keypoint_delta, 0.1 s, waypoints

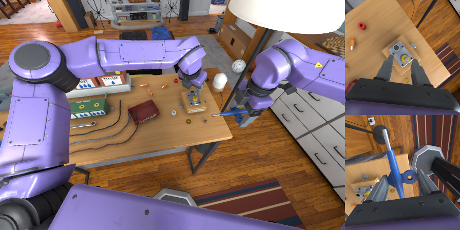R 245 375 268, 0 100 0, 18 0 -98, 70. L 101 386 418, 25 91 34, 80 0 -60, 45. Base. Head 10 54. Camera 514, 1 82 57, 100 -2 0

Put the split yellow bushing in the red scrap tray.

R498500500504500489501499509 L511501503503499497505500500 B500500500
